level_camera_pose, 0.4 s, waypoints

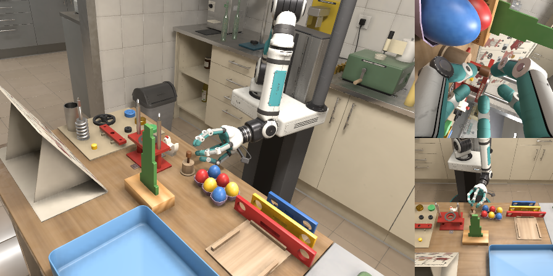R 30 576 863, -89 21 -39, -39 -79 47, 41, tips 0 -28 146, 27 -9 146, 17 23 146, -17 23 147, -27 -9 146. Base. Camera 657, 5 52 85, 100 -9 0
R507644466411521461461421547041t500500500i500500500m500500500r500500500l500500500 B500500500

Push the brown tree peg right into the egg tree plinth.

R499646462411521460461421547042
